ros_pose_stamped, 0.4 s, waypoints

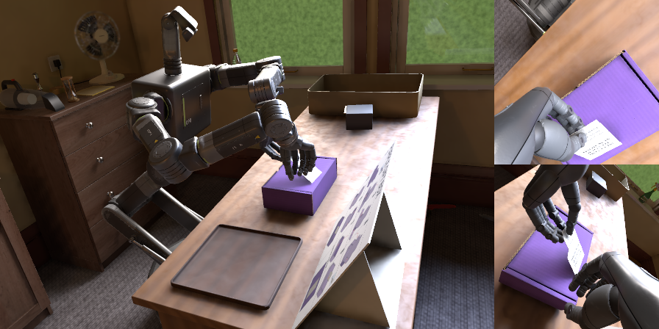R 580 -261 924, -1 -3 -100, 14 99 -4, 16, tips 15 31 124, 21 63 125, 4 62 125, -13 63 122, -27 65 109. L 528 -139 920, 72 -5 -69, 69 -5 72, 0, tips 15 -40 123, 21 -50 125, 4 -51 123, -12 -48 122, -28 -50 109. Base. Camera 932 -1201 1446, -42 80 -43, 90 41 -12
right_pose: {position: {x: 0.5800, y: -0.2607, z: 0.9239}, orientation: {x: -0.070, y: -0.997, z: 0.018, w: 0.003}}
right_gripper: {position: 0.0161}
right_thumb: {thumb_x: 0.0148, thumb_y: 0.0310, thumb_z: 0.1241}
right_index: {index_x: 0.0211, index_y: 0.0626, index_z: 0.1252}
right_middle: {middle_x: 0.0043, middle_y: 0.0616, middle_z: 0.1250}
right_ring: {ring_x: -0.0127, ring_y: 0.0628, ring_z: 0.1216}
right_little: {little_x: -0.0271, little_y: 0.0647, little_z: 0.1094}
left_pose: {position: {x: 0.5275, y: -0.1394, z: 0.9202}, orientation: {x: 0.672, y: 0.629, z: 0.268, w: 0.284}}
left_gripper: {position: 0.0000}
left_thumb: {thumb_x: 0.0149, thumb_y: -0.0398, thumb_z: 0.1233}
left_index: {index_x: 0.0206, index_y: -0.0503, index_z: 0.1250}
left_middle: {middle_x: 0.0043, middle_y: -0.0511, middle_z: 0.1234}
left_ring: {ring_x: -0.0124, ring_y: -0.0477, ring_z: 0.1220}
left_little: {little_x: -0.0277, little_y: -0.0496, little_z: 0.1094}
base: {forward: 0.0000, left: 0.0000, turn_left: 0.000}

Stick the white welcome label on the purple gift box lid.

right_pose: {position: {x: 0.5823, y: -0.1918, z: 0.9050}, orientation: {x: -0.074, y: -0.997, z: 0.021, w: 0.002}}
right_gripper: {position: 0.0159}
right_thumb: {thumb_x: 0.0149, thumb_y: 0.0307, thumb_z: 0.1242}
right_index: {index_x: 0.0213, index_y: 0.0627, index_z: 0.1253}
right_middle: {middle_x: 0.0043, middle_y: 0.0611, middle_z: 0.1247}
right_ring: {ring_x: -0.0129, ring_y: 0.0621, ring_z: 0.1216}
right_little: {little_x: -0.0271, little_y: 0.0648, little_z: 0.1094}
left_pose: {position: {x: 0.5124, y: -0.1377, z: 0.8944}, orientation: {x: 0.672, y: 0.629, z: 0.267, w: 0.285}}
left_thumb: {thumb_x: 0.0151, thumb_y: -0.0529, thumb_z: 0.1183}
left_index: {index_x: 0.0205, index_y: -0.0422, index_z: 0.1211}
left_middle: {middle_x: 0.0046, middle_y: -0.0466, middle_z: 0.1209}
left_ring: {ring_x: -0.0124, ring_y: -0.0484, ring_z: 0.1220}
left_little: {little_x: -0.0278, little_y: -0.0504, little_z: 0.1094}
base: {forward: 0.0000, left: -0.0002, turn_left: 0.000}
